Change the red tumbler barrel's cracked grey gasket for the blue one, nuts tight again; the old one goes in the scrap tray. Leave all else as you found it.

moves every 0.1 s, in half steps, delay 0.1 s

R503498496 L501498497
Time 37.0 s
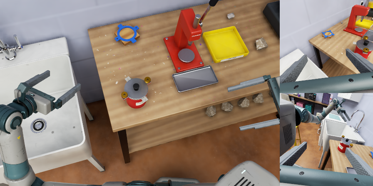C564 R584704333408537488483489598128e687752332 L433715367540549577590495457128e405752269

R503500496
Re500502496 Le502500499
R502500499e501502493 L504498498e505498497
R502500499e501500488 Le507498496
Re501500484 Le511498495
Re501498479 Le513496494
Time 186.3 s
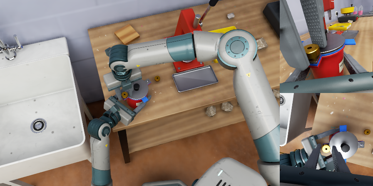C564 R489739362500600500581500559036e571652354 L506757377560526576578500438089e468790258

R503498496500358500500
R501498497500358500500
R502500499500360500500
R502498499500360500500
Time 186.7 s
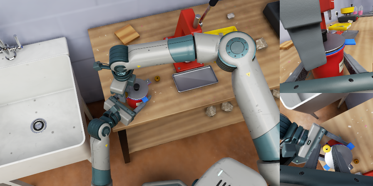C564 R489739361500600500521500598036e572656356 L506757377560526576578500438089e468789258

R504498498500358500500
R504498498500358500500e504526507
R504500498500358500500
R501498497500358500500
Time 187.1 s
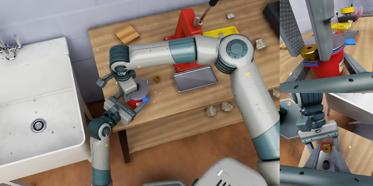C564 R489739362500600500441500581036e573661357 L506757377560526576578500438089e468789258

R501498497500358500500
R501498497500358500500
R502498499500362500500
R504498498500396500500
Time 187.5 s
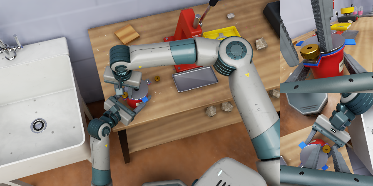C564 R489739362500600500401500511036e574665358 L506757377560526576578500438089e468790258

R502498499500440500500
hold
R502498499502494499463
R503498496
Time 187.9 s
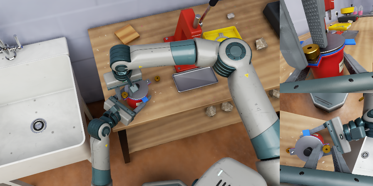C564 R489739362500600500406500465035e574667359 L506757377560526576578500438089e468790258

hold
hold
R503498496500504500500
R503498496500538500500e496488497
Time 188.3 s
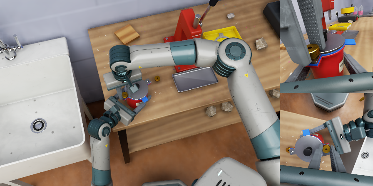C564 R489739362500600500406500465024e574667359 L506757377560526576578500438089e468790258

R503498496500582500500
R503498496500618500500
R503498496500636500500
R504498498500640500500
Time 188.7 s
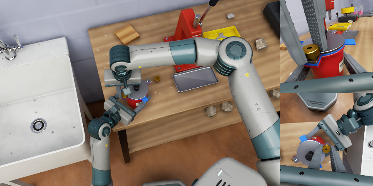C564 R489739362500600500401500512024e574664358 L506757377560526576578500438089e468789257

R504498498500642500500
R504498498500642500500
R503498496500642500500
R503498496500642500500e496472491
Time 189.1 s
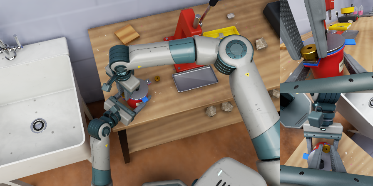C564 R489739362500600500434500575024e573661357 L506757377560526576578500438089e468789258

R503498496500642500500
R503498496500642500500
R503498496500642500500
R503498496500642500500
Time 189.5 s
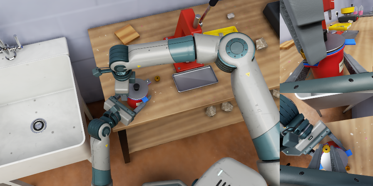C564 R489739362500600500511500599024e572656356 L506757377560526576578500438089e468789257

R503498496500642500500
R503498496500642500500
R503498496500642500500e489462483
R503498496500642500500
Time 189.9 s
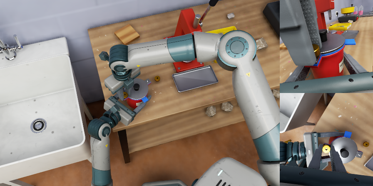C564 R489739362500600500581500558024e571651354 L506757377560526576579500438089e468789257

R503498496500642500500
R503498496500642500500
R503498496500644500500
R503498496500644500500
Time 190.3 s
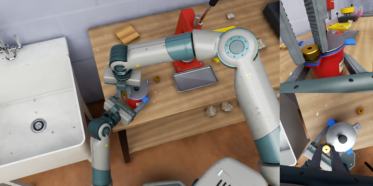C564 R489739362500600500598500479024e569644351 L506757377560526576578500438089e468789257

R503498496500642500500
R504498498499608498500
R506496499499562498500
hold
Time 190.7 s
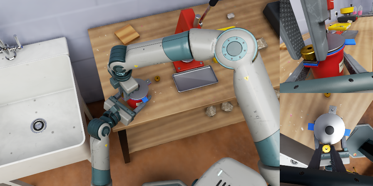C564 R489739362500600500554500416025e566638346 L506757377560526575578500438089e468789258

R504496498
hold
hold
R504496498500502500518
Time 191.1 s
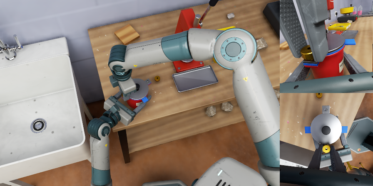C564 R489739362500600500545500411024e565637346 L506757377561526575578500437089e468789258

hold
hold
hold
R501492497
R503472496
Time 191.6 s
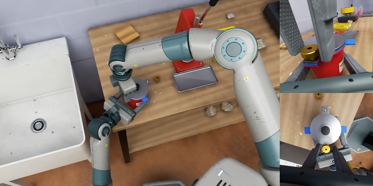C564 R489739362500600500545500410042e566637346 L506757377560526576578500438089e468789258

R509454505500492500500
R524448522500476500500
R545454547500456500500
R568466576500432500500
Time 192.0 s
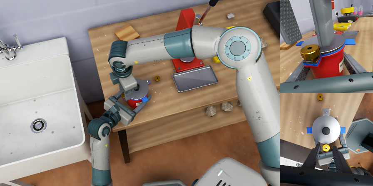C564 R490734363500600500549500413042e568635345 L506757377560526576578500438089e468789258

R582478595502410499500
R587488604502394499500
R584500604502386499500
R579512593502382499500
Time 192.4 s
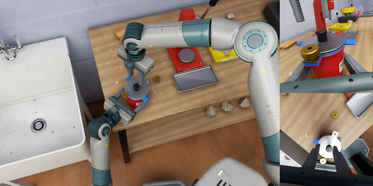C564 R502729378500600500583500445042e581639352 L506757377560526576578500438089e468789257

R571526581502380499500
R564540567500378500500
R558554550500378500500e542562526
R552566533500378500500
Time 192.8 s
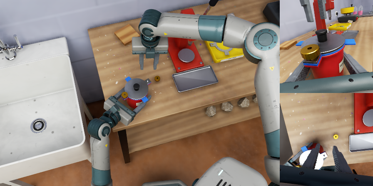C564 R514733392500600500599500512042e591650358 L506757377560526576578500438089e468789257

R545578520502380499500
R538592506502382499500
R530596498500392500500
R519588493500412500500
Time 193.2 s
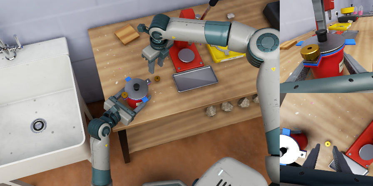C564 R522746397500600500568500574042e598660362 L506757377560526576578500438089e468789257

R511566495500440500500
R505538496500466500500
hold
hold
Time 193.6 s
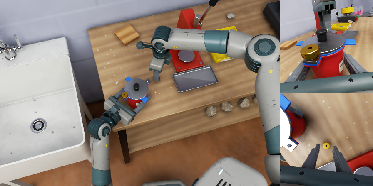C564 R525759397500600500532500595042e600669364 L506757377560526576578500438089e468789257

hold
hold
R503516496
R503532496
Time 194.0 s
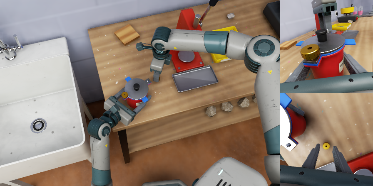C564 R525759397500600500530500595042e600670364 L506757377560526576578500438089e468789257

R503542496
R501536497
R501524497
hold
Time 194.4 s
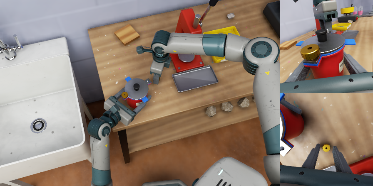C564 R525765396500600500530500595042e600673364 L506757377560526576578500438089e468789257

hold
R501498497501500502460
R501498497500500500460
R501496497500500500475
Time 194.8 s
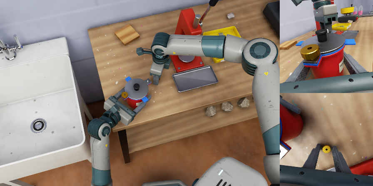C564 R525767396500600500530500595025e600674364 L506757377560526576578500438089e468789257

hold
R502496499
hold
hold
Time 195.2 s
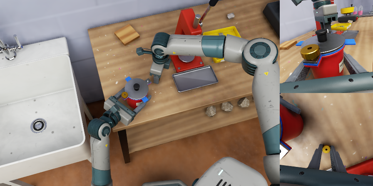C564 R525767396500600500530500595025e600674364 L506757377560526576578500438089e468789257

R501484497
R501470497500496500500
R500456496500476500500
R499448494500452500500
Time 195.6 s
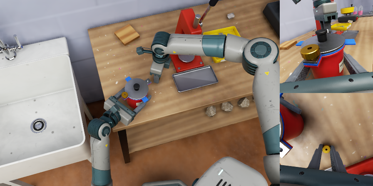C564 R525765396500600500530500596025e600673364 L506757377560526576578500438089e468789257

R498440492500422500500e505472496
R497434490500400500500
R497434488500386500500
R496438487500382500500
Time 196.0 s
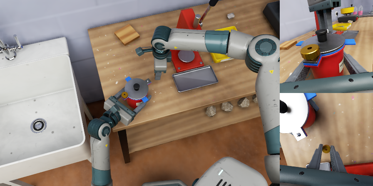C564 R524754395500600500483500598025e601667363 L506757377560526576578500438089e468789257

R496440487500380500500
R496442487500378500500
R496444487500378500500
R495446485500378500500e496484497
